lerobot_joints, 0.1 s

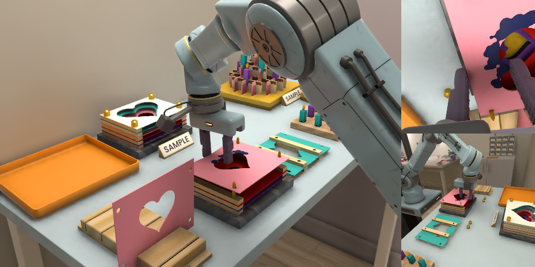R joints -11 40 -38 84 0 81 37, 597 -117 870, -8 0 -100, -100 1 8, 42. Torso joints 366. Base. Camera 114 467 1264, 59 -69 -42, -76 -65 -2
{"j1.pos": -10.8, "j2.pos": 39.9, "j3.pos": -37.9, "j4.pos": 84.4, "j5.pos": 0.1, "j6.pos": 81.4, "j7.pos": 36.8, "grip.pos": 58, "t1.pos": 365.9, "forward.pos": 0.0, "left.pos": 0.0, "turn_left.pos": 0.0}

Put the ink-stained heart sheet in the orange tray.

{"j1.pos": -10.9, "j2.pos": 39.5, "j3.pos": -38.0, "j4.pos": 83.9, "j5.pos": -0.5, "j6.pos": 82.3, "j7.pos": 36.7, "grip.pos": 44, "t1.pos": 365.9, "forward.pos": 0.0, "left.pos": 0.0, "turn_left.pos": 0.0}
